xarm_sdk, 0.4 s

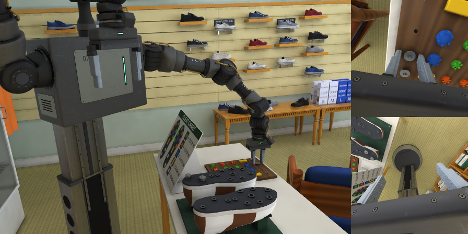R 366 -125 1355, 0 0 -100, 0 -100 0, 110. L 395 654 833, 0 0 -100, -61 -79 0, 34. Base. Camera 908 -529 1442, -64 72 -28, 76 65 -5
right.set_servo_cartesian([365.6, -124.9, 1355.4, -180.0, 0.0, 0.0])
right.set_gripper_position(850)
left.set_servo_cartesian([394.9, 653.8, 832.7, 180.0, 0.2, -37.7])
left.set_gripper_position(266)
base.move(0.0, 0.0, 0.0)

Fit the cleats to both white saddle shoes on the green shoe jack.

right.set_servo_cartesian([365.8, -124.6, 1355.4, -180.0, 0.0, 0.0])
left.set_servo_cartesian([394.6, 654.1, 825.2, 180.0, 0.2, -37.7])
left.set_gripper_position(3)
